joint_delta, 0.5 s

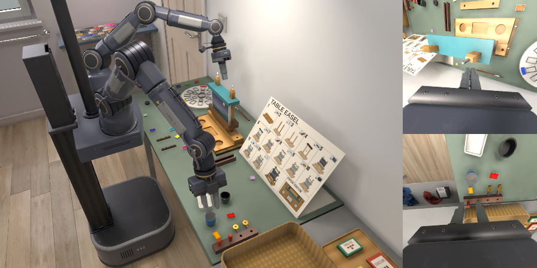R joints 66 27 -1 88 -23 34 39, 236 -700 130, 0 -27 -96, 100 1 0, 26. L joints -31 62 -7 50 11 66 23, 580 -141 256, 0 -42 -91, 0 91 -42, 2. Torso joints 572. Base. Camera -22 -1257 911, 31 73 -62, 91 -41 -4

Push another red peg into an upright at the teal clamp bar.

R547584512379525505440500 L490473501555500472502504 B500500500
